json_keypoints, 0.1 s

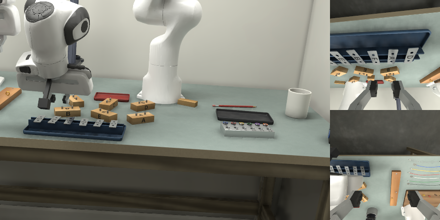R 534 -120 246, 0 0 -100, 0 -100 0, 80. L 468 64 100, -45 5 -89, -9 -100 -1, 26. Camera 1575 332 438, -95 3 -30, 1 100 7
{"right": {"points": [533.5, -120.1, 365.8, 533.6, -70.2, 245.8, 533.6, -170.2, 245.8]}, "left": {"points": [522.2, 58.3, 207.0, 466.5, 41.0, 99.6, 470.5, 86.7, 99.9]}}

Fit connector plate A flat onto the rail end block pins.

{"left": {"points": [517.7, 44.3, 183.3, 457.2, 27.0, 78.6, 461.6, 72.7, 78.5]}}
